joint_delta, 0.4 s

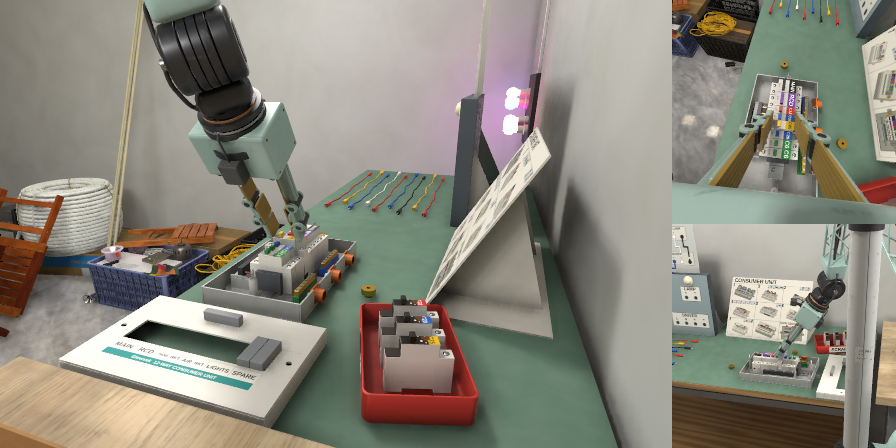R joints -33 46 117 95 29 32, 602 560 960, 0 57 -82, 100 0 0, 44. Torso joints 223. Base. Camera 937 -92 1202, -32 89 -31, 94 34 0

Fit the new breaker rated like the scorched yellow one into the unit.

R497519497531498468490 B500500500
